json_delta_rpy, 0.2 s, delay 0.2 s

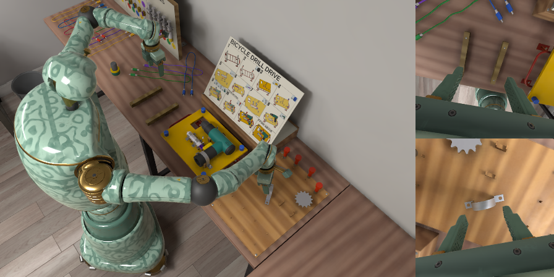R 633 -335 89, 15 -14 -98, -66 -75 0, 61. L 405 301 227, 1 0 -100, 27 -96 0, 72. Base. Camera 161 -829 1349, 22 52 -83, 92 -40 0

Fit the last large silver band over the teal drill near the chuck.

{"right": {"position": {"x": 4.3, "y": -2.2, "z": -20.9}, "rotation": {"roll": -0.2, "pitch": -0.4, "yaw": -0.1}}}
